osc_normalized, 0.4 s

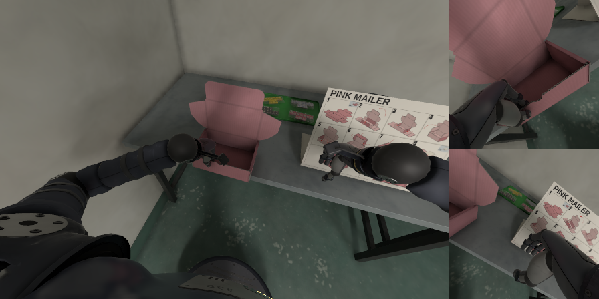R 482 -192 142, 0 10 -99, 100 0 0, 46, tips 14 16 124, 21 77 125, 3 78 125, -12 78 122, -27 80 109. L 458 179 63, 0 0 -100, -100 4 0, 0, tips 15 -37 125, 23 -49 125, 4 -50 124, -13 -50 122, -28 -50 110. Base. Head 16 51. Camera 123 22 585, 60 18 -78, 28 -96 0

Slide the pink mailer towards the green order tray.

[0.000, 0.000, 0.000, 0.000, 0.000, 0.000, 0.03, 0.000, 0.000, 0.000, 0.000, 0.000, 0.000, 0.000, 0.000, 0.000, 0.000, 0.000, 0.000, 0.000, 0.000, 0.000, 0.397, 0.183, -0.003, 0.002, 0.006, 0.012, 1.00, 0.003, -0.012, -0.011, 0.001, 0.016, -0.007, 0.000, 0.000, 0.000, 0.000, 0.004, -0.002, 0.006, 0.009, -0.005, 0.000, 0.000, 0.000, 0.000, 0.000]
